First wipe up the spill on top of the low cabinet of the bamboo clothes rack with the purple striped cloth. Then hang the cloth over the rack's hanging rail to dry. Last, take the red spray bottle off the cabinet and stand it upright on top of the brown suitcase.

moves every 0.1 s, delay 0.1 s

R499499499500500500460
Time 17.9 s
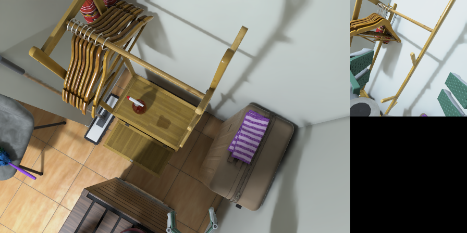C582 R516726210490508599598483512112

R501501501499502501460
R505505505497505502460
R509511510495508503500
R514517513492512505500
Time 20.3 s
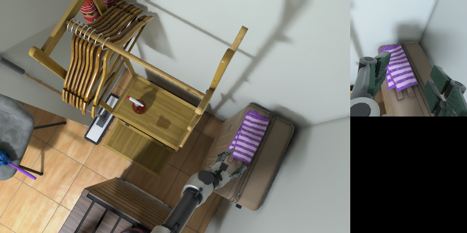C582 R564788247570558542550501414070

R527543516499509500500
R525541514499507500500
R520534511
R514525508500503500500
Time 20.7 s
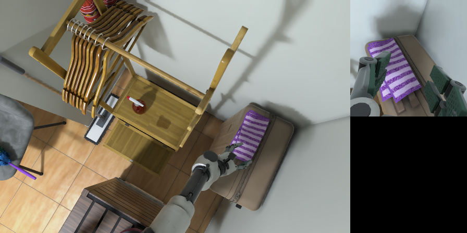C582 R575806253573560532540500408070

R507513504
R503504502
R500499500
hold
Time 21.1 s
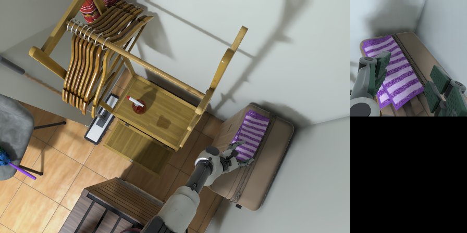C582 R579811254574560531538500408070

hold
hold
hold
R499497499
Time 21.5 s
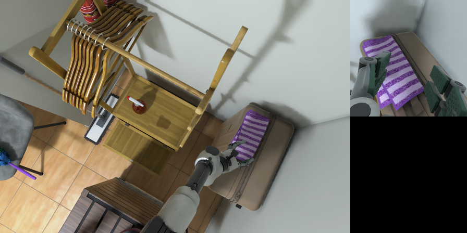C582 R578811254574560531538500408070

R498496499
hold
hold
hold
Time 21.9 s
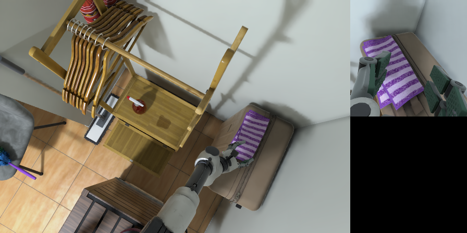C582 R578810254574560531538500408070

R500500500
R505506502
R512513505
R518521508
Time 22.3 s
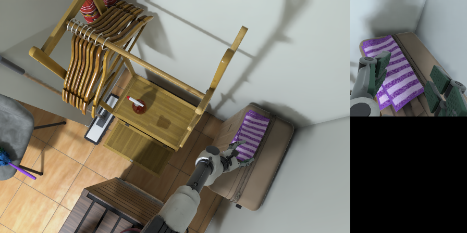C582 R580812255574560531539500408070

R520525509
R516527508
R512525506
R505522503
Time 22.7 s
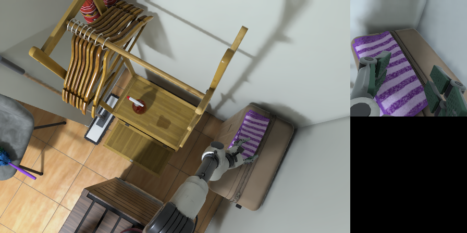C582 R587823258574560531538500408070

R501518501
R498512499
R499505499
R499501499
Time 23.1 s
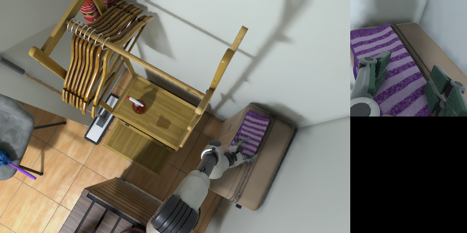C582 R588830259574560531538500408070

R499501500
R499501500
R499501500
hold
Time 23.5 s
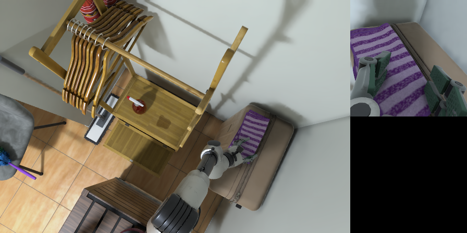C582 R588831259574560531538501408070

hold
hold
hold
hold
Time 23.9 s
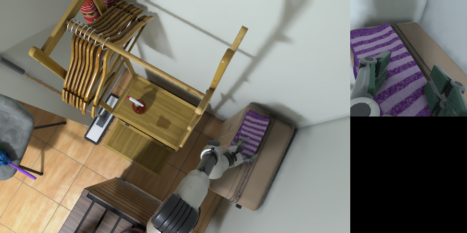C582 R588831259574560531538501408070

R499501499499500499490
R499501499499500499490
R499501499499500500490
hold
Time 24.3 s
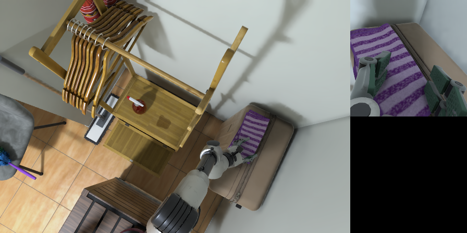C582 R588831259574559531538501408068

R499501499499500500490
R499501499499500500490
R499502499499500500490
R499501499499500500490
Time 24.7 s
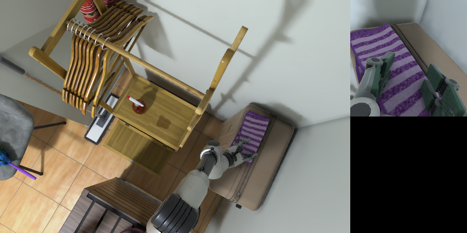C582 R588831259574560531538501408051

R499501499499500499490
R498500500499500500490
R499500500499500500490
R499499500499500500490
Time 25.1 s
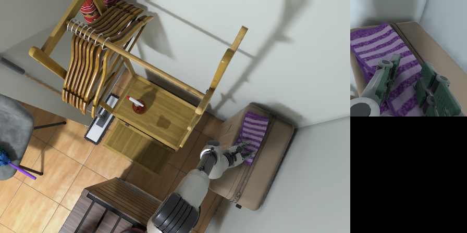C582 R588831259574560531538500408035

R499500499500499500490
R498500500500499500490
R498501500500500500490
R498501500500500500490
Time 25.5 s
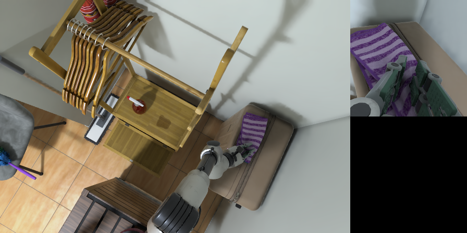C582 R589831259574559531539500408017

R498502499500500501494
R498503499500500501495
R498503500
R498502500
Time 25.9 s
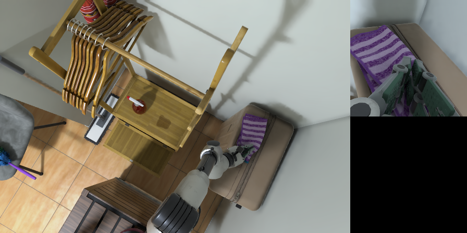C582 R589831259575559531539500408006

R498501500
hold
hold
hold
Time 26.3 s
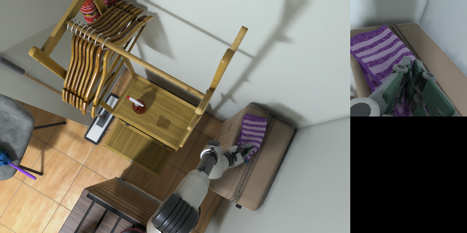C582 R589831259575559531539499408005

R499491499
R498482498500501501500
R498472498
R498468498500501500500
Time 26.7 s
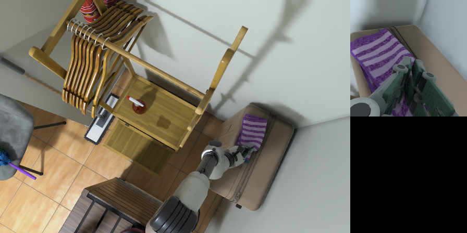C582 R588827258574560531538500408005

R497464497500502499500
R494461496500503499500
R491460495500505499500
R488459494500506500500
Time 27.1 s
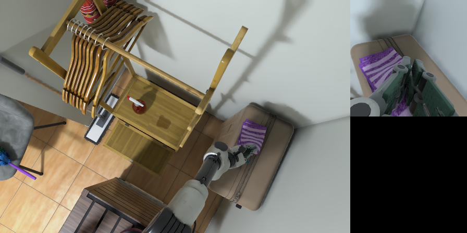C582 R587812258576559528536499407005

R484461494500506501500
R482462494500506502500
R484470495500505502500
R489478496500504501500
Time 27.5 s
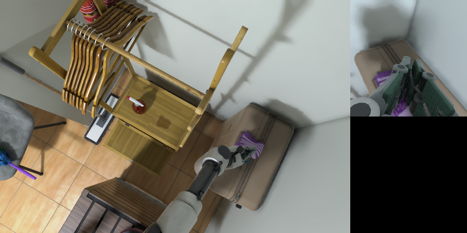C582 R581798256577559522528500404005

R494489497500502501500
R497495499
R499498499
hold
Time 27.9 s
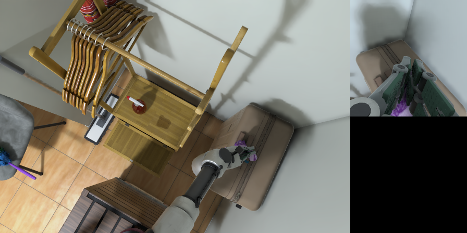C582 R579794255577560520525500403005

hold
hold
hold
hold
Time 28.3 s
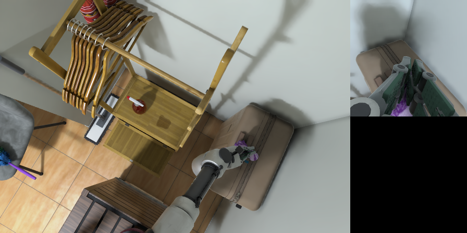C582 R579794255577560520525500403005

hold
hold
hold
R488494498500499499500
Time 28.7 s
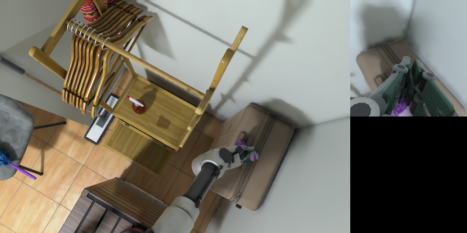C582 R579794255577560520525500403005

R475489495
R460483492500497498500
R451482490500496498500
R445485487500495498500
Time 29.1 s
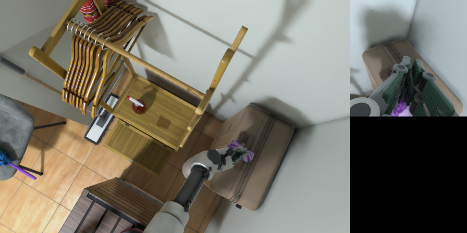C582 R568790253578559523529499404005

R443490485500495498500
R444499484499495498500
R445508483499495498500
R447519483498494499500
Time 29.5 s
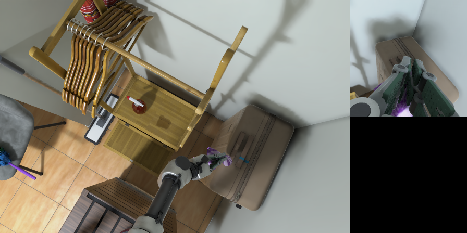C582 R546787248578556528536498407005

R450528484498494500500
R455536488498494500500
R458541492498493500500
R461545498497493500500
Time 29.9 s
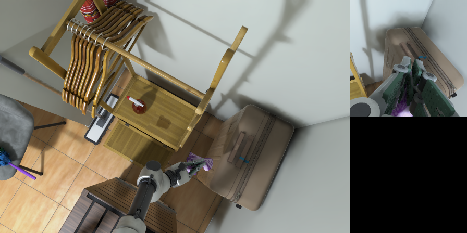C582 R527799243576556533543496410005

R464546505497493500500
R467547514498493500500
R470546521499493500500
R473545527499493500500
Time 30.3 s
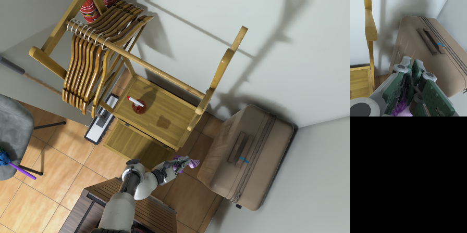C582 R513818246573557538551492414005

R476543531499493500500
R478542534499494501500
R480541536499494501500
R483541537499494501500
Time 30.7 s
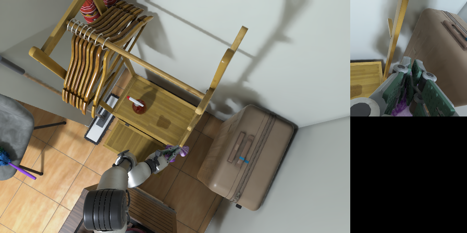C582 R504836259569558543558491419005

R485541537499494500500
R486542536500495500500
R487543536500495500500
R490545534500496501500
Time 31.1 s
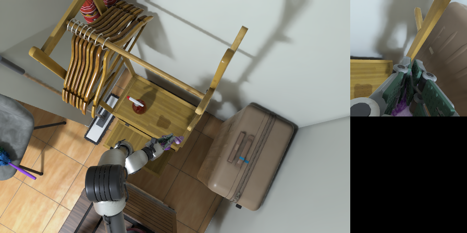C582 R498854274567558547563490423005

R491546533500496501500
R493547530500496500500
R494548528500496500500
R496551525
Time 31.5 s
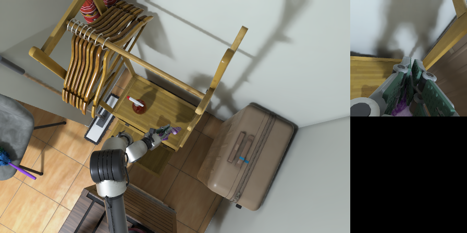C582 R495873287565558549566490426005

R497552521500497501500
R499553517
R501552514500498500500
R502552510
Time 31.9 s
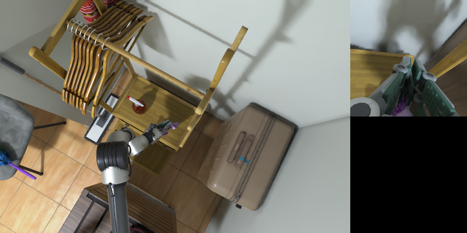C582 R494896295563559551568490427005

R503551506
R504548503
R504545501
R504540500
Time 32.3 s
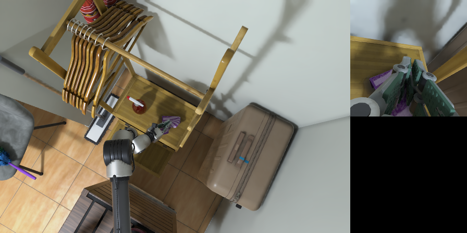C582 R495917297563558551568490428005

R503536499
R503529498
R502521498
R502510499
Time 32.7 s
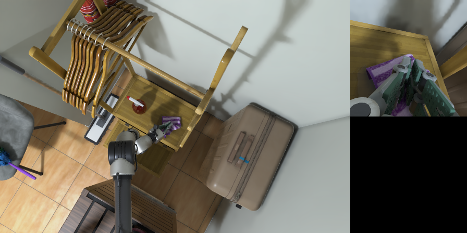C582 R496931297563558551568490428005

R501503499
hold
hold
hold
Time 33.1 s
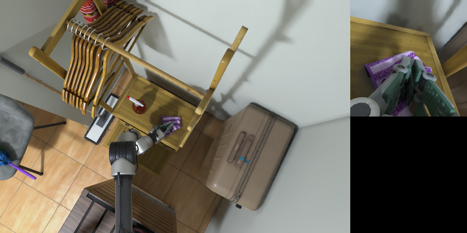C582 R497933297563559551568490428005

hold
hold
hold
R501498500
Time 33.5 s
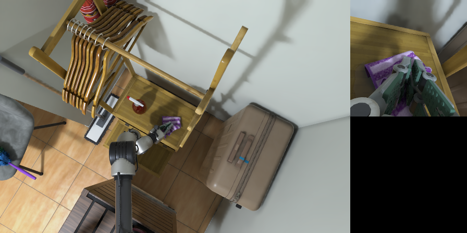C582 R497933297563559551568490428005

hold
hold
hold
R500499499
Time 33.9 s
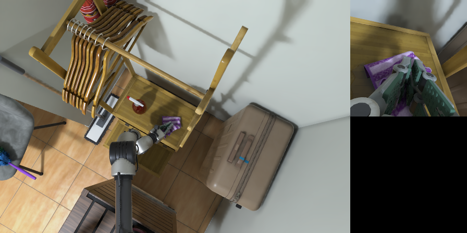C582 R497933297563559551568490428005

R500500499
R500501499
R500501500
R494501502
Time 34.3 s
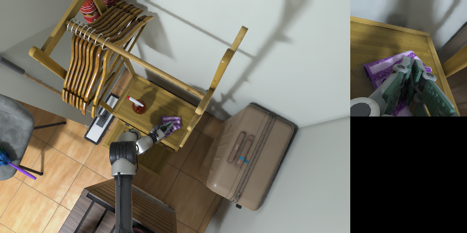C582 R497934297563559551568490428005

R485501507
R476501512
R470501516
R467502518
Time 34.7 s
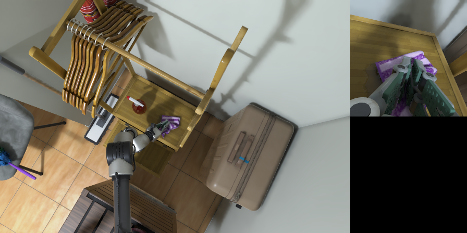C582 R491935300563558551568490428005

R466501519
R472501521
R482501526
R499501524
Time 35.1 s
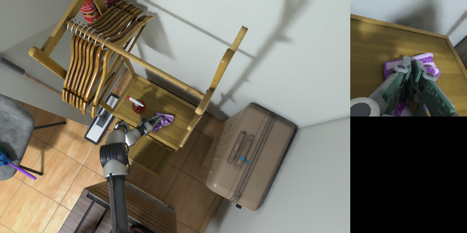C582 R479936309564558551568489427005

R516500517
R530500504
R536500491
R536500483
